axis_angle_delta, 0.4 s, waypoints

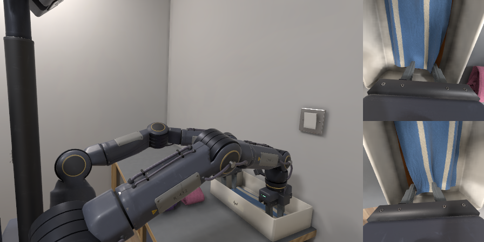R 698 -120 796, 12 0 -99, 99 0 12, 43. L 699 133 798, 11 0 -99, -99 0 -11, 44. Base. Camera 84 -577 1231, 44 88 -14, 90 -44 4

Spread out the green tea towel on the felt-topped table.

right position: -1.8 0.0 10.2; rotation: -0.07 -0.87 -0.50 4.4
left position: -1.8 0.1 10.1; rotation: -0.07 -0.90 0.42 5.2
base: 0.0 0.0 0.0
